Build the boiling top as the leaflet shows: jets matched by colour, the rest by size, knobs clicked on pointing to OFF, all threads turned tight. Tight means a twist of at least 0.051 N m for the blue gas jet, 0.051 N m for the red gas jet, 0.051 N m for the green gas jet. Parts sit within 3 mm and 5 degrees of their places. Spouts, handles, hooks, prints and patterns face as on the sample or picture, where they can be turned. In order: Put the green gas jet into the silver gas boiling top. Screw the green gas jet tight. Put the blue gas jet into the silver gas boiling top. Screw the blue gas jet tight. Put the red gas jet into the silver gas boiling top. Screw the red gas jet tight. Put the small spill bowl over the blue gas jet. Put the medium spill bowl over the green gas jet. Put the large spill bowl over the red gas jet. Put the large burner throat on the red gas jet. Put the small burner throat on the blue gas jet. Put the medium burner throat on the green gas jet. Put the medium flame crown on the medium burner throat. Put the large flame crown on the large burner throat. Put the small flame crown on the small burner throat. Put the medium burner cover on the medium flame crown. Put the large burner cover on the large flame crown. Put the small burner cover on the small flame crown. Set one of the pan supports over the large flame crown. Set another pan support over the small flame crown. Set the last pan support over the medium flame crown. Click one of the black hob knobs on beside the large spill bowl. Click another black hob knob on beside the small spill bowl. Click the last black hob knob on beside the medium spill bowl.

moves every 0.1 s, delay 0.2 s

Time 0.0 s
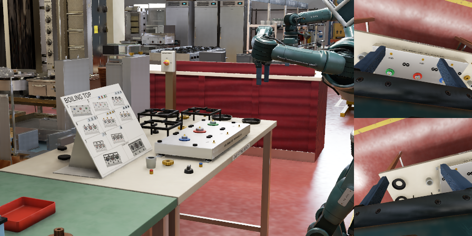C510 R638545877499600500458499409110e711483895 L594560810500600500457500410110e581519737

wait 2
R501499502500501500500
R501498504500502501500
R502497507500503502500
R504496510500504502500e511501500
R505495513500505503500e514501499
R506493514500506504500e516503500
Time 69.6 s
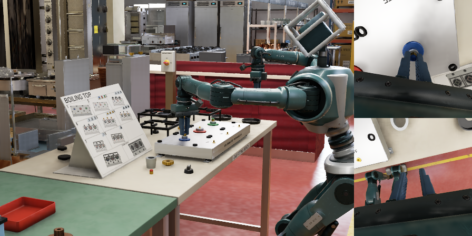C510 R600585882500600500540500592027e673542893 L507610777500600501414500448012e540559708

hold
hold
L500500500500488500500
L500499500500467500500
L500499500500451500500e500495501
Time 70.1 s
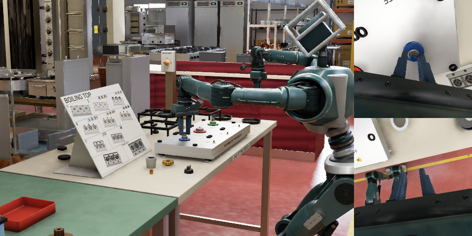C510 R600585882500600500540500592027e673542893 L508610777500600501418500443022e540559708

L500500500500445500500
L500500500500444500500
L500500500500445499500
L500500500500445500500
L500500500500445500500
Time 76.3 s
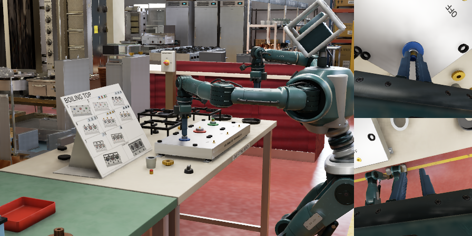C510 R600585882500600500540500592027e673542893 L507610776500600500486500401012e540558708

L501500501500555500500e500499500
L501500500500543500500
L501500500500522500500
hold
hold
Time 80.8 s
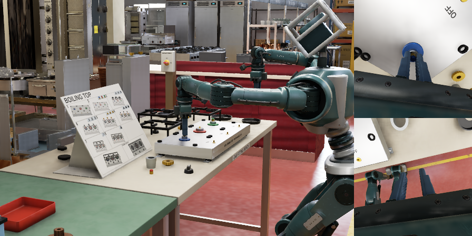C510 R600585882500600500540500592027e673542893 L508610776500600500495500400012e540558708

hold
hold
L499500501501507500500
L499500501501515500500
L499500501500520500500e500498501
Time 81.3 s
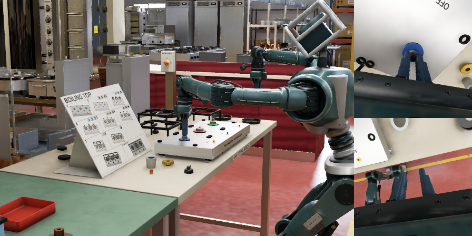C510 R600585882500600500540500592027e673542893 L508610776500600500482500402012e540559708

L500500501500521500500
L500500501500514500500
hold
hold
L500500501500500500513
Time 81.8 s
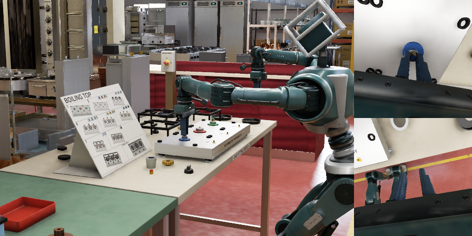C510 R600585882500600500540500592027e673542893 L508610776500600500457500410013e540558708

hold
hold
hold
L500498499
L500488498500496500500
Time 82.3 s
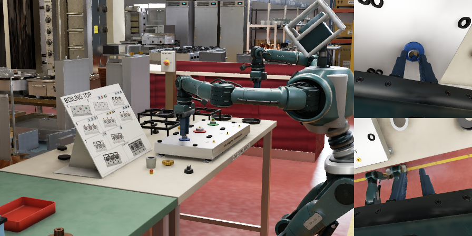C510 R600585882500600500540500592027e673542893 L508610777500600500457500410026e540558709

L498478494500490500500
L493477483500477500500
L488484471500464500500
L486491466500457500500
L487494468500456500505
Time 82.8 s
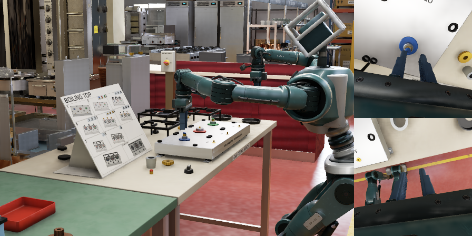C510 R600585882500600500540500592027e673542893 L505602770500600500488500401026e541555704

L488496471500456500500e505494480
L489498472500456500500e505497481
L489499472499456500500e505499483
L490499473499456500500e505499484
L490499475500457500500
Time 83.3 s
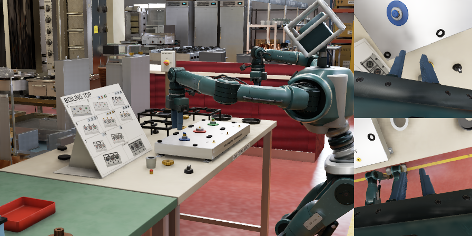C510 R600585882500600500540500592027e673542893 L498600754500600501563500422031e543553693

L490499475500456500500
L490500475500456500500
L490500476500456500500
L490500476499456500500
L491500477499456500500
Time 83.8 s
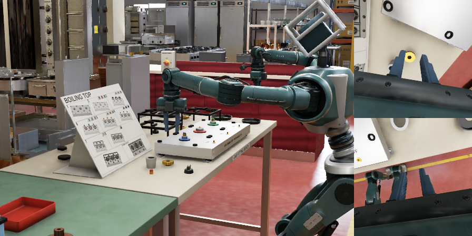C510 R600585882500600500540500592027e673542893 L493600741500600501600500491031e545553687

L491501477500456500500
L490501476500456500500
L490502476500456500500
L491502477499456500500e504498493
L491503477499456500500e503499494
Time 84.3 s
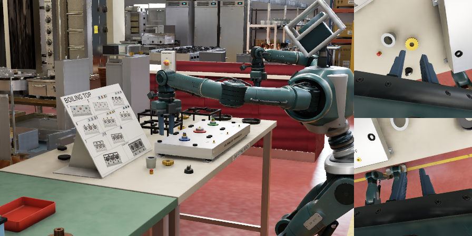C510 R600585882500600500540500592027e673542893 L488600729500600501576500565031e547554682

L490503476500456500500e503499494
L490505475500456500500
L490506475500456500500
L490508475499456500500
L490510475499456500500
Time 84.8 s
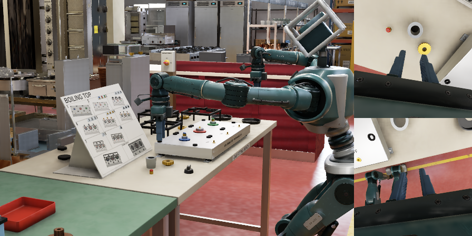C510 R600585882500600500540500592027e673542893 L483602716500600501506499600031e548554679

L490514475499457500500
L490518476500457500500
L491524478500456501500
L493528482499458501500
L495527488499465500500
